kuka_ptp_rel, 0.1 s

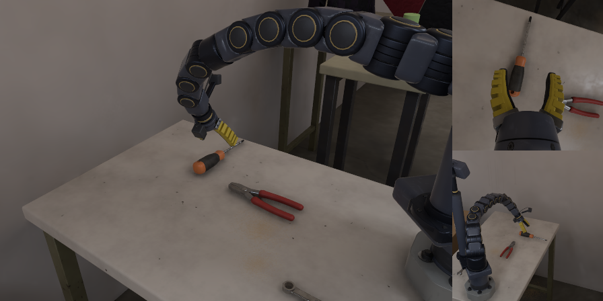R joints -76 26 17 10 135 -21 101, 421 347 86, 42 -34 -84, -60 -80 3, 59. Camera -398 450 526, 86 -13 -50, -16 -99 -1

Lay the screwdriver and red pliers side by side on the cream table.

PTP_REL {A1 1.27, A2 0.90, A3 -0.82, A4 -1.43, A5 3.72, A6 -1.19, A7 -1.30}
GRIP(57.9)
